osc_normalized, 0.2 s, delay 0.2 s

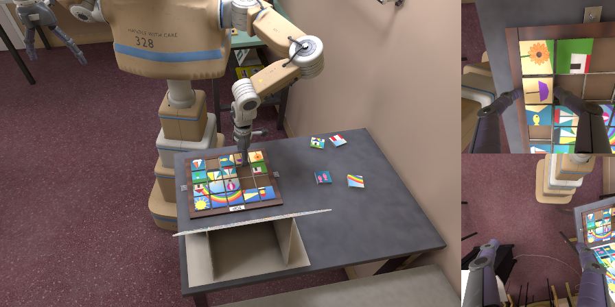R 352 -209 434, 0 0 -100, 0 100 0, 126, tips 0 -74 146, 0 74 147. L 302 306 31, -4 -2 -100, 95 31 -4, 50, tips 0 34 146, 0 -33 146. Base. Camera 1008 372 860, -65 -10 -75, -14 99 -1

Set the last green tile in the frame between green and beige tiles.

[0.000, 0.000, 0.000, 0.000, 0.000, 0.000, -1.00, 0.000, 0.000, 0.000, 0.000, 0.000, 0.000, -0.081, 0.184, 0.062, 0.012, -0.002, 0.423, -0.08, 0.000, 0.000, 0.000, 0.000, 0.000, 0.000, 0.000, 0.000, 0.000]
